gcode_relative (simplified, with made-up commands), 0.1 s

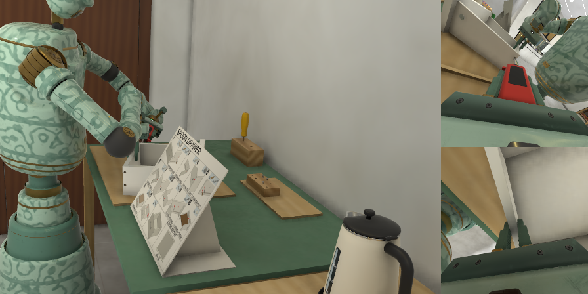R 320 -53 96, 3 -1 -100, 99 -13 3, 14. L 361 244 102, -14 -99 -9, -89 9 44, 42. Base. Camera 388 -1740 644, 14 95 -28, 99 -12 7

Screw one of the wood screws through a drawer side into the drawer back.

T1 G91 G1 X-0.2 Y1.1 Z-0.5 A0.0 B0.0 C0.0 S0.7
T2 G91 G1 X-0.3 Y-1.1 Z-0.3 A0.0 B0.0 C0.0 S31.5
